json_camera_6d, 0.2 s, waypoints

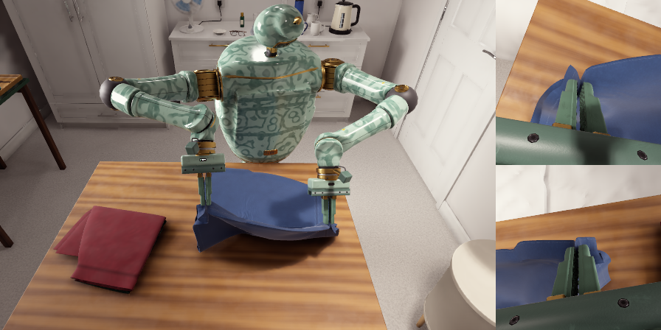R -110 94 832, 6 100 -3, -100 5 -5, 4. L 236 159 928, 2 100 5, -100 2 -7, 6. Base. Camera 866, 0 -77 -64
{"right": {"position": [-0.110, 0.094, 0.832], "rotation": [0.053, -0.032, -0.998, -0.997, 0.054, -0.055], "gripper": 0.004}, "left": {"position": [0.236, 0.159, 0.928], "rotation": [0.075, 0.050, -0.996, -0.997, 0.021, -0.074], "gripper": 0.006}, "base": [0.000, 0.000, 0.000]}

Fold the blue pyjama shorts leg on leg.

{"right": {"position": [-0.110, 0.092, 0.833], "rotation": [0.053, -0.032, -0.998, -0.997, 0.052, -0.055], "gripper": 0.005}, "left": {"position": [0.236, 0.158, 0.929], "rotation": [0.075, 0.048, -0.996, -0.997, 0.021, -0.074], "gripper": 0.007}, "base": [-0.016, 0.013, -0.018]}
